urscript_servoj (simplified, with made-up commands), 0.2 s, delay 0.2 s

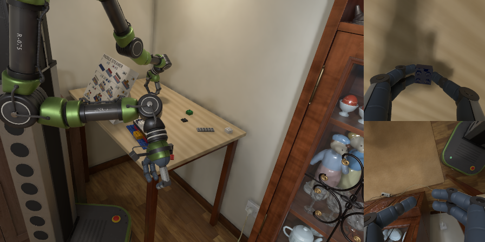R joints -6 -19 116 -43 -81 -114, 370 -277 148, -1 -12 -99, -51 86 -10, 25, tips 0 -22 130, 12 20 130, -12 20 130. L joints 58 25 48 -41 -81 -76, 280 683 41, -1 -1 -100, -89 45 1, 25, tips 0 20 144, 12 -23 146, -12 -23 146. Torso joints 764. Base. Camera 384 -860 698, 7 87 -48, 99 -2 11
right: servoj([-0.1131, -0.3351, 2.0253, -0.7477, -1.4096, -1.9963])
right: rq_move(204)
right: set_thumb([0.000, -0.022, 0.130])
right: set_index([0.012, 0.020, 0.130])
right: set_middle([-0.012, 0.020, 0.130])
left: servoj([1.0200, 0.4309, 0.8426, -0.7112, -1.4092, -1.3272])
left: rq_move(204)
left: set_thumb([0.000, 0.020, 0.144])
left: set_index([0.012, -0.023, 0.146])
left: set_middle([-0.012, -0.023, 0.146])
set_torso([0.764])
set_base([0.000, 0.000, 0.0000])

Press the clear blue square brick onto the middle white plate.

right: set_thumb([0.000, -0.022, 0.129])
left: servoj([0.7681, 0.3883, 0.9581, -0.7999, -1.6229, -1.6363])
left: rq_move(233)
left: set_thumb([0.000, -0.002, 0.135])
left: set_index([0.012, -0.003, 0.139])
left: set_middle([-0.012, -0.003, 0.140])
set_base([0.000, 0.000, -0.0003])
